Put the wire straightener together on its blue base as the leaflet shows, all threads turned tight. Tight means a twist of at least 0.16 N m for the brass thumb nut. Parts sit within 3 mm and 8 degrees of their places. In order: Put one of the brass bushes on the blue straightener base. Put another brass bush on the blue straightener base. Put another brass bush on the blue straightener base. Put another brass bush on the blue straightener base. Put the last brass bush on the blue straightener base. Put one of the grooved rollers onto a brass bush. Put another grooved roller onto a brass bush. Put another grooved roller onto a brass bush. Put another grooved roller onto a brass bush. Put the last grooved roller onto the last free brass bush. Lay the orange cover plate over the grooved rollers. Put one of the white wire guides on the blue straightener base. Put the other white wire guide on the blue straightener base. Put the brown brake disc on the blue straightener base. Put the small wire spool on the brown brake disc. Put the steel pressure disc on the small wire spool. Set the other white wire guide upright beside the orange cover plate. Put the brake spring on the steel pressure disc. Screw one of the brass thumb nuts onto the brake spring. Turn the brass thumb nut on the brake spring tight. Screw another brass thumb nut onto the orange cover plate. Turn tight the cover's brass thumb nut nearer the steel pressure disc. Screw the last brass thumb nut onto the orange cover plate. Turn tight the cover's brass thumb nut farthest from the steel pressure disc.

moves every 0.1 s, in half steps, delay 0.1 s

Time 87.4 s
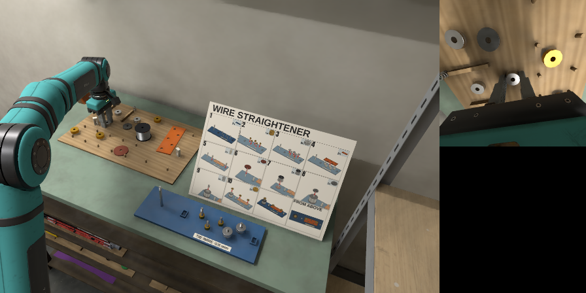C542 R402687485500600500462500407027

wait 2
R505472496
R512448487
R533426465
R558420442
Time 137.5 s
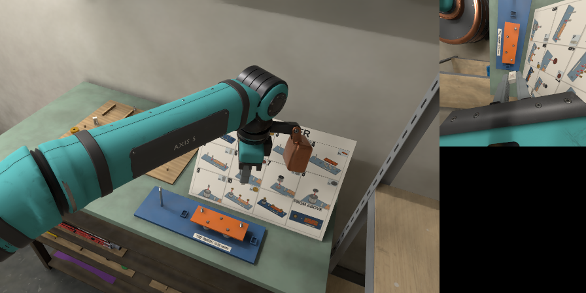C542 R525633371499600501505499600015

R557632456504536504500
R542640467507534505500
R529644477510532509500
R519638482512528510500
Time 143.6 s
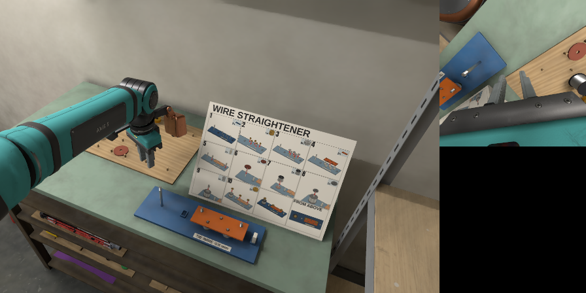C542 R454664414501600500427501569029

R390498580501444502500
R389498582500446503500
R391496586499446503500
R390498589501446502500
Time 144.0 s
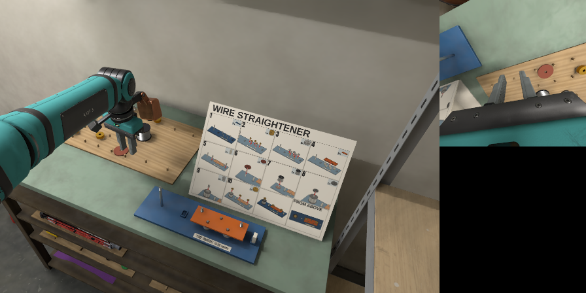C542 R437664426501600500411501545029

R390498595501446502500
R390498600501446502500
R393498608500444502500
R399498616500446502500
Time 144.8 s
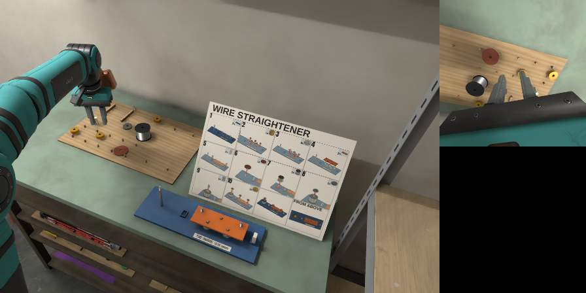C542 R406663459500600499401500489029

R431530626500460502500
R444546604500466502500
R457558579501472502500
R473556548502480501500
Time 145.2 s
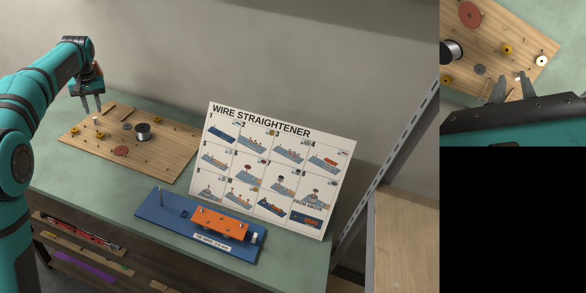C542 R395667478500600499406500467029

R486546525502488501500
R495528511
hold
hold
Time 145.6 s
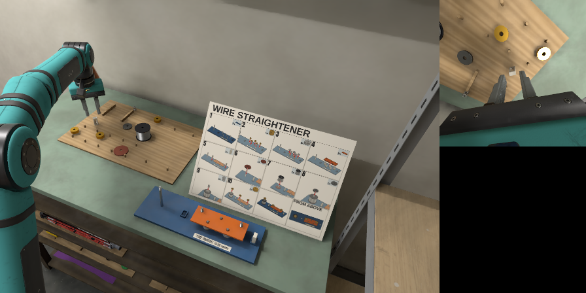C542 R391675484500600500409500459029

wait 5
R503498499
hold
hold
R502510496500494500500
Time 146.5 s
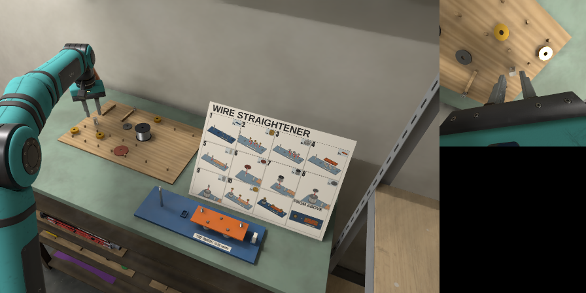C542 R392676485500600500409500458029

R502524496500490500500
R502532496
R501534498
R501528498
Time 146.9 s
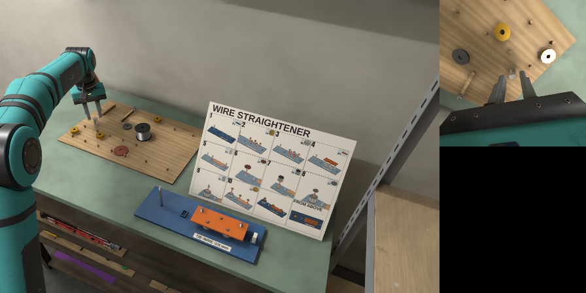C542 R392679485500600500411500455029

R501520498
hold
hold
hold
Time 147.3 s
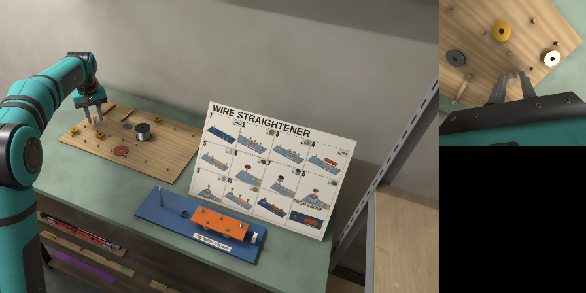C542 R392683485500600500411500454029

R501498498500500500479
hold
hold
hold
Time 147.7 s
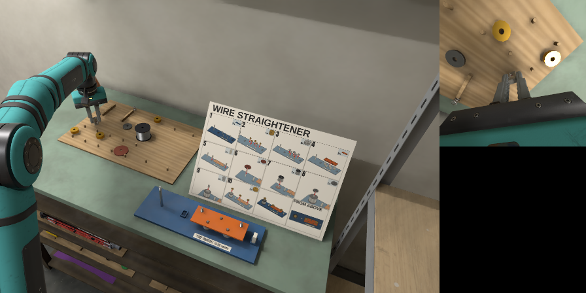C542 R392683485500600500411500454016

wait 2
R507476490500502500500
R517456480500506500500
R542442452500520500500
R568444427502536501500
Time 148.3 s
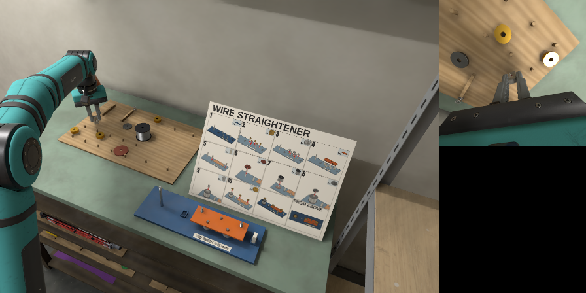C542 R393680483500600500410500456016

R589454405500552500500
R599462392500562500500
R605472387500570500500
R606480384500574500500
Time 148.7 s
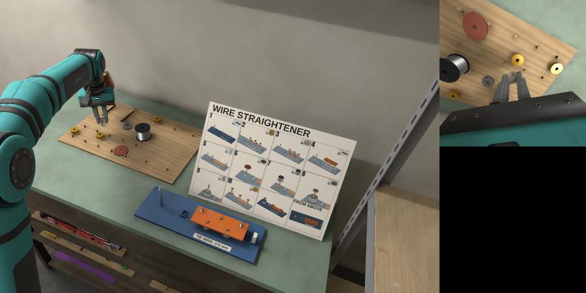C542 R406673470500600500402500481016

R608482382500580498500
R607484383498584498500
R607484383498588498500
R607484384498590498500
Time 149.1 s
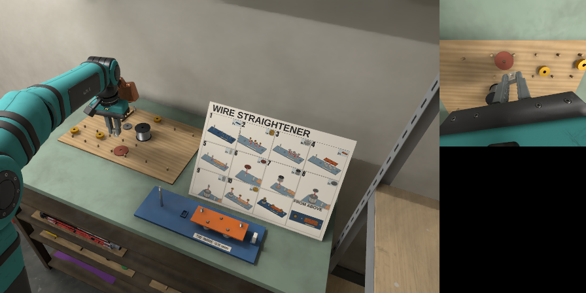C542 R422671452500600500403499523016

R607484382499592498500
R608484381499594498500
R607484382499594498500
R606484383499594498500
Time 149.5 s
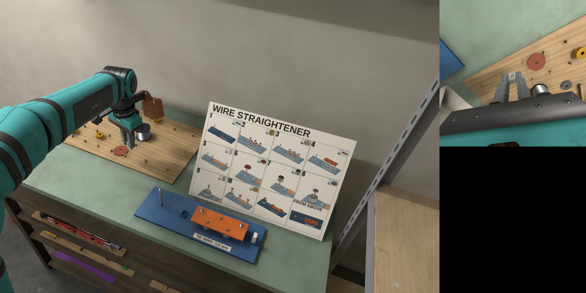C542 R438669435499600500425499566016

R606484383499594499500
R607482383498592499500
R608482383498590499500
R608484384498586499500
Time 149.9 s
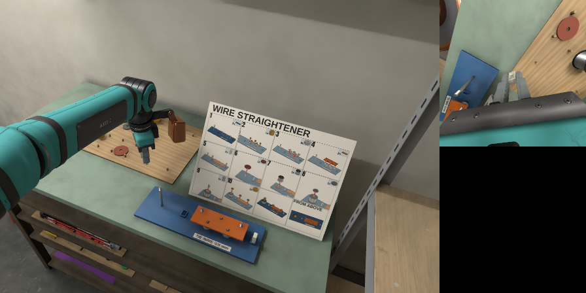C542 R455667417499600500465499594016

R607484382500582500500
R607486384502578500500
R607492382504572504500
R605500387506564506500
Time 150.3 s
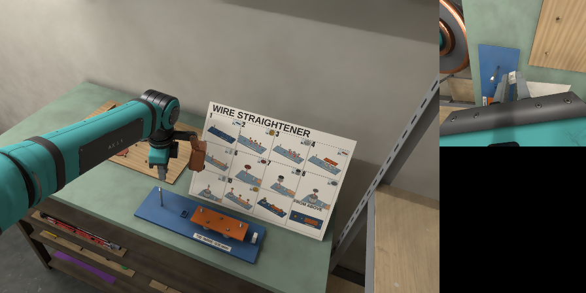C542 R471665400499600501508499600016

R589516402509552509500
R568530425510538510500
R543552453511522509500
R523566475511510509500
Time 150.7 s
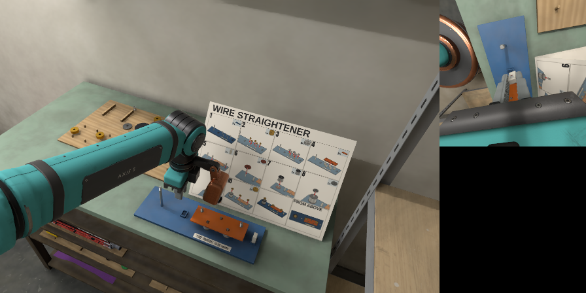C542 R484667385494600507535495594016

R509566488511504507500
R502552495
R501532496505502502500
R499516498503500501500
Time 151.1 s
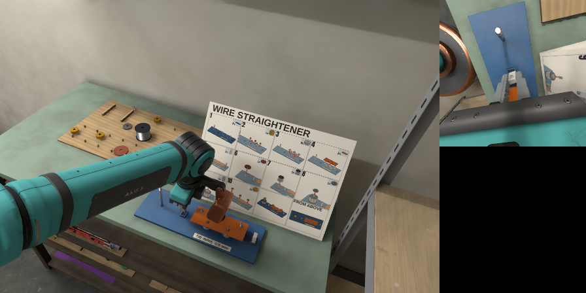C542 R486677383491599512538492592016

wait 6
R497496499
hold
hold
R497500497
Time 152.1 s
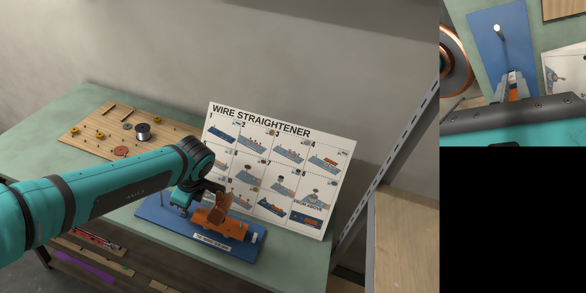C542 R486678383490599513538492592016

R497504497
R497508497
R497508499
R499506496
R500502494
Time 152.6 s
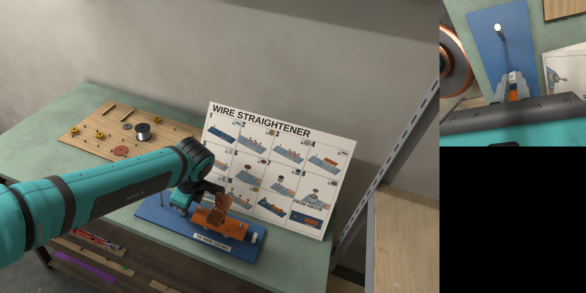C542 R486680383490599513538492592016

R499500492497500497500
R500500494490500491500
R499500498483500487500
R498502501477500483500
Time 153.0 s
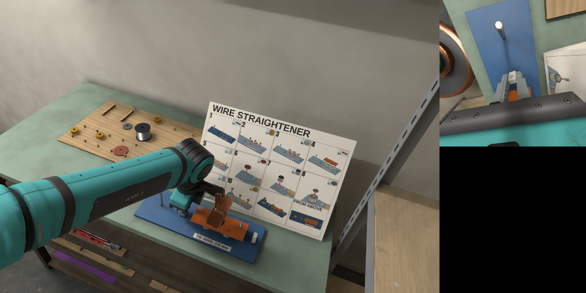C542 R486680383491599512538492592016

R496504501479500484500
R496508501486500490500
R496510501
R496512501
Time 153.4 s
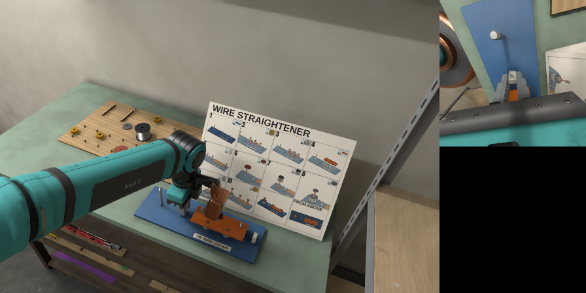C542 R486680383500600501537499593016

hold
hold
R499498498500500500510
R499498498500500500507
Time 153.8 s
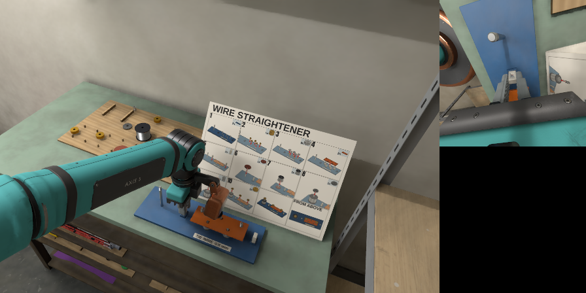C542 R486680383500600500537500593016

hold
hold
hold
hold
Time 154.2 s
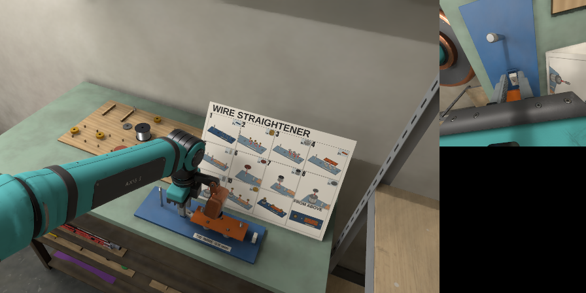C542 R486681383500600500537500593023

R496492500
R488474503
R475454508
R444448522502500499500
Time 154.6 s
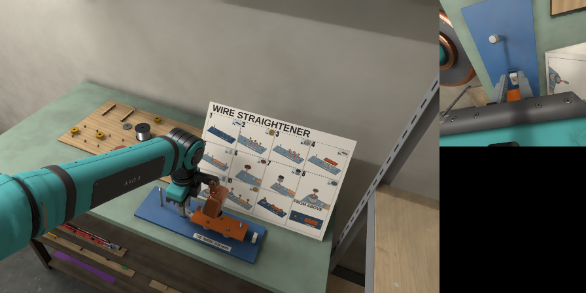C542 R486679384500600500537500593023

R412452538502500499516
R385470557
R373486571500500500527
R373496586
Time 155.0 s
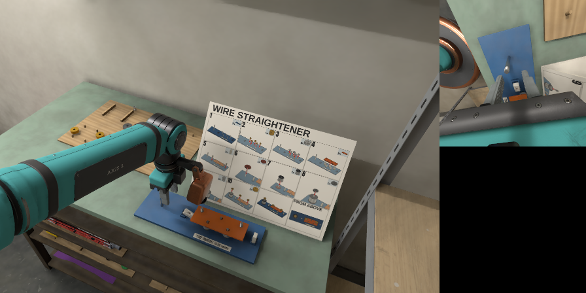C542 R473672390501600500537500593049

R378500597501500502511
R387502609
R394504617
R398504621
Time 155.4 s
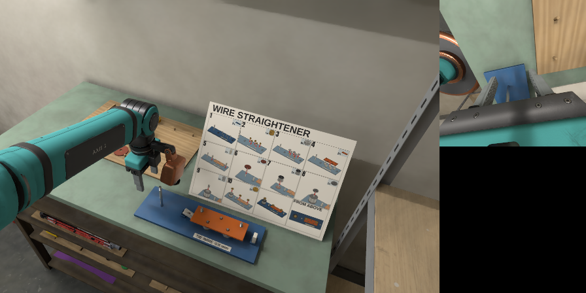C542 R455673404501600500538500593066

R402504626
R406504629
R408506630
R412510629
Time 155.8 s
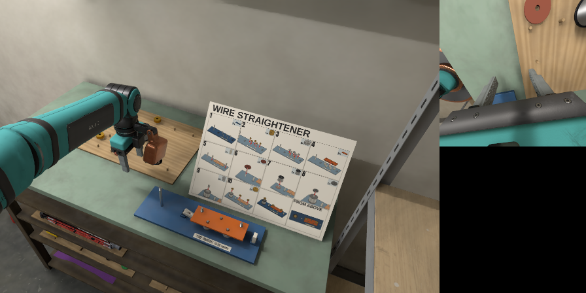C542 R441673424501600500538500593066

R416516623
R425522608
R437528590
R457532563
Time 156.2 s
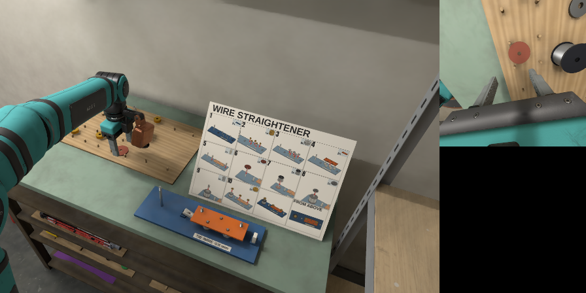C542 R428676442500600500537500593066

R473532539
R486522519
R493512509
hold
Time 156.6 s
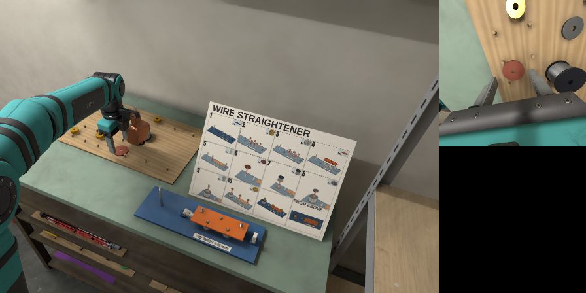C542 R424681449500600500537500593066

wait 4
R501498497
R503498497
hold
hold
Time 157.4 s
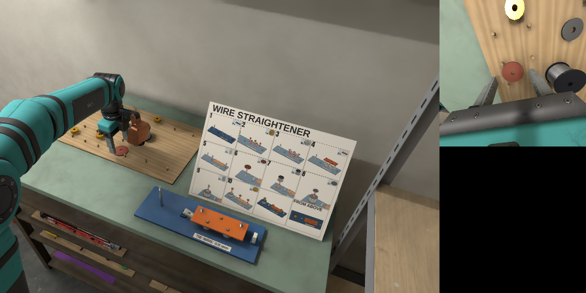C542 R424681449500600500537500593066

hold
hold
R499512498
R499526498
R497534499
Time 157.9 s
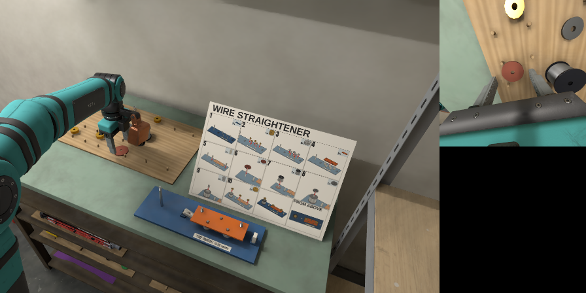C542 R424681449500600500537500593066

R498530501
R500518500
hold
hold
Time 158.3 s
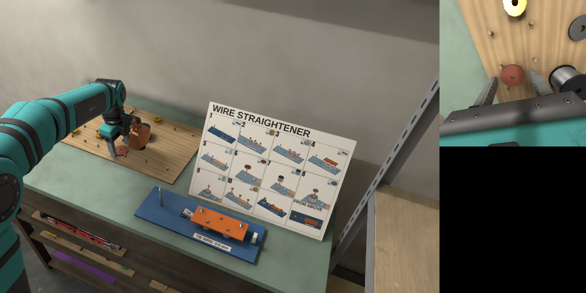C542 R424686449500600500537500593066

hold
R499498498500500500476
hold
hold
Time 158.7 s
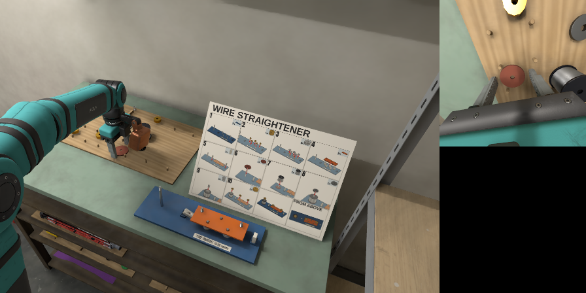C542 R424687449500600500537500593063

hold
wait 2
R500474496500500500490
R506452489
R523430467
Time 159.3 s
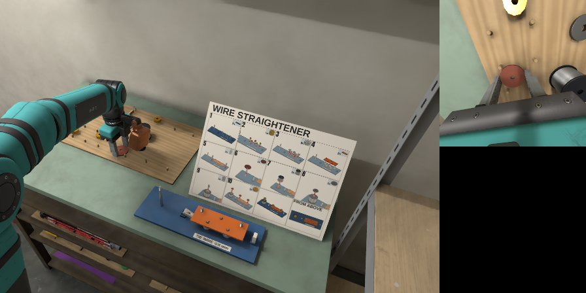C542 R424686449500600500537500593050

R545422441
R564426414
R577434398
R584444388
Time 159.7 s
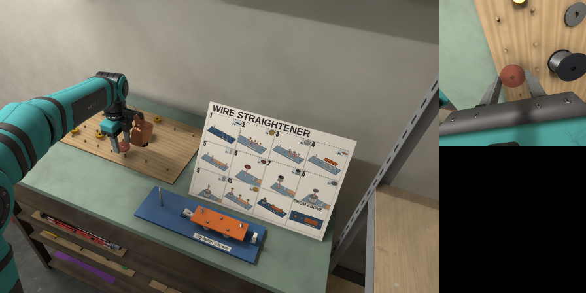C542 R429676442500600500537500593050

R587452383
R588456381
R590458380
R589458378
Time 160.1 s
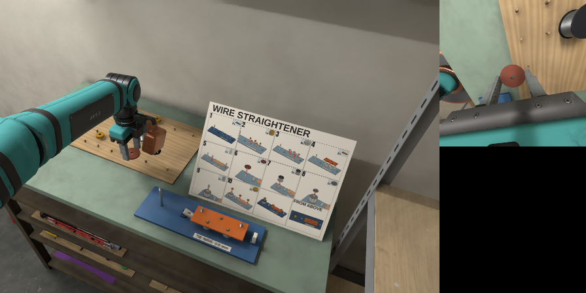C542 R442668425499600501537500593050

R590460380
R588464381
R586468386
R577478396
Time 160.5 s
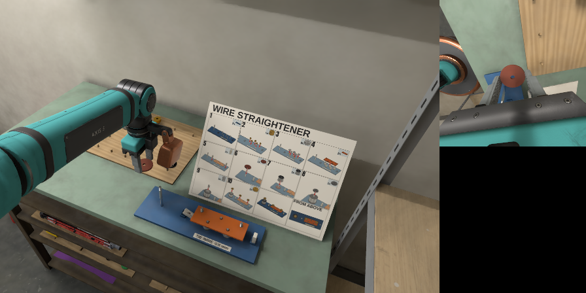C542 R456662407499600501537500593050

R566490411
R547502436
R530512458
R516512476
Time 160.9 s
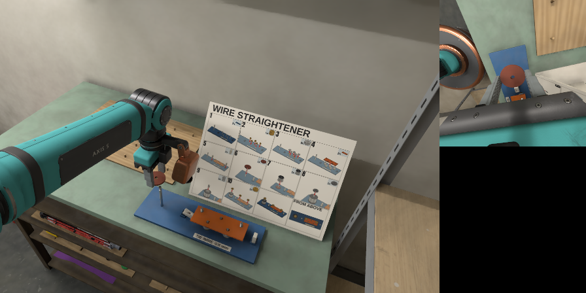C542 R467660393499600501537500593050

hold
hold
hold
hold
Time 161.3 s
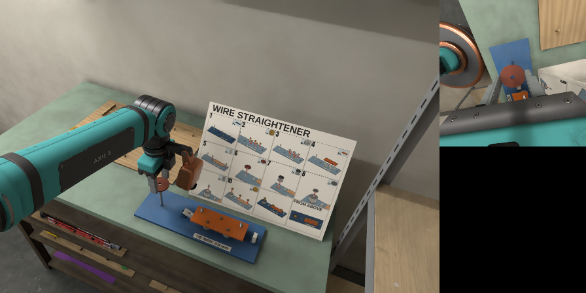C542 R469662390500600500537500593050

hold
R499500498
R499502498
R499506498
R499510498
R499512498
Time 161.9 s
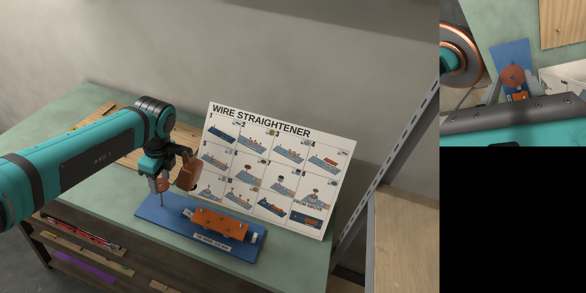C542 R469663390500600500537500593050

R499514498
R499514498
R499514498
R497514499
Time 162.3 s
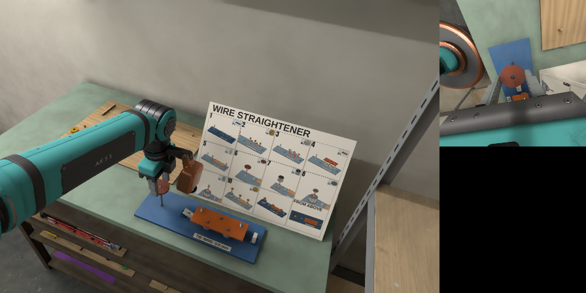C542 R469665390500600500537500593050

R497512499
R499514498
R499514496
R499514496
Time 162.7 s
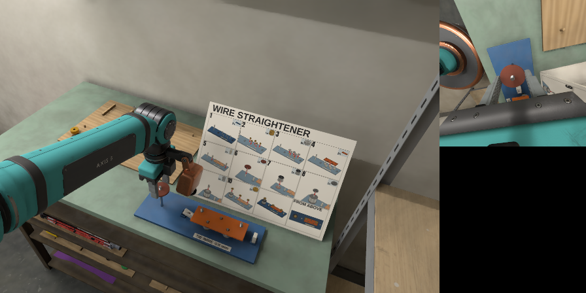C542 R469668390500600500537500593050

R499512498
R499512498
R499514498
R499514498
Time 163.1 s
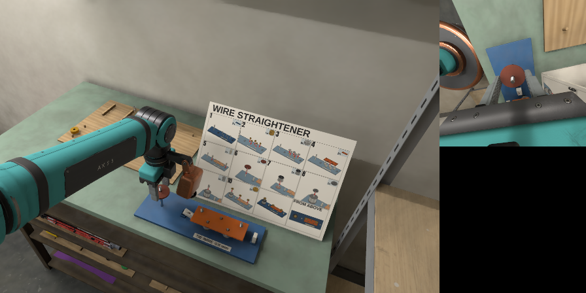C542 R469670390500600500537500593050

R499514498
R499514498
R499514498
R499514498
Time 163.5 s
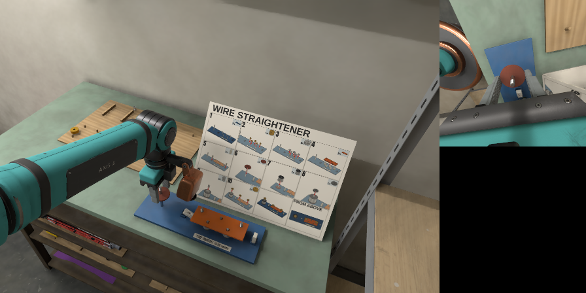C542 R469672390500600500537500593050

R499514498
R499512498
R499512498
R499512498
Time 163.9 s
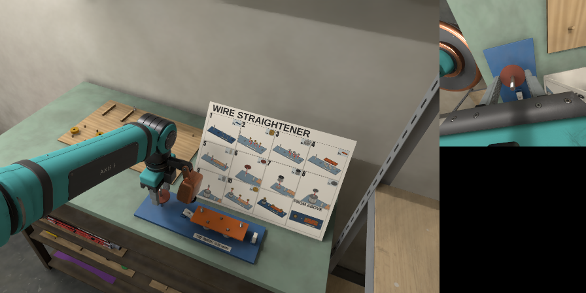C542 R469675390500600500537500593050

R499514498
R499514498
R499514498
R499514498
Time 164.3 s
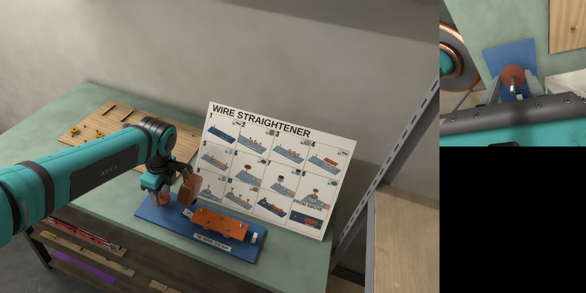C542 R469677390500600500537500593050

R499514498
R499514498
R499514498
R499514498
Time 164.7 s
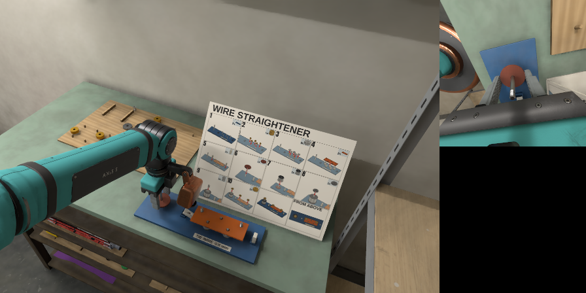C542 R469680390500600500537500593050

R499514498
R499514498
R499514498
R499514498
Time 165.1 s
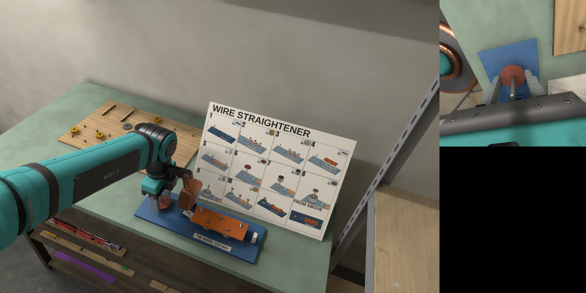C542 R469682390500600500537500593050

R499514498
R499512498
R499508498
hold
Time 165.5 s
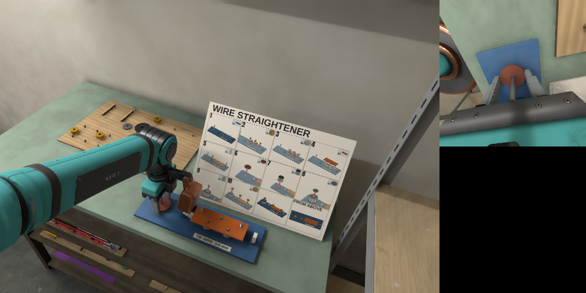C542 R469685390500600500537500593050

R499500498500500500510
R499498498500500500509
hold
hold
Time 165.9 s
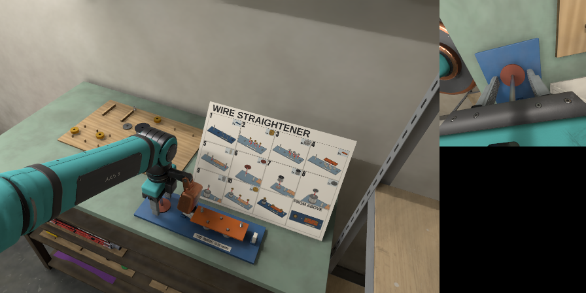C542 R469685390500600500537500593059

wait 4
R497498497
hold
hold
R497470499
R497438499
R497400499
